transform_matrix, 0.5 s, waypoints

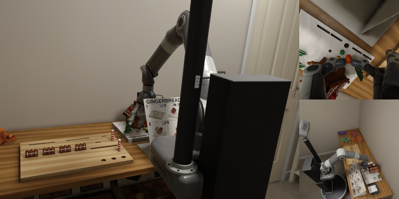R 621 12 105, 0 -1 -100, -61 79 -1, 12, tips 0 -20 158, 30 111 168, 0 15 160, -30 111 168. Base. Camera -630 497 594, 90 -36 -26, -35 -93 7
matrix: -0.795 -0.607 0.000 0.621 -0.607 0.795 -0.013 0.012 0.007 -0.010 -1.000 0.105; gripper: 0.012; thumb: 0.000 -0.020 0.158; index: 0.030 0.111 0.168; middle: 0.000 0.015 0.160; ring: -0.030 0.111 0.168
base: 0.000 0.000 0.000

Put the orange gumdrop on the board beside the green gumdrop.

matrix: -0.798 -0.602 0.001 0.610 -0.602 0.798 -0.013 -0.010 0.007 -0.011 -1.000 0.061; gripper: 0.000; thumb: 0.000 -0.018 0.157; middle: 0.000 0.012 0.159
base: 0.000 0.000 0.001
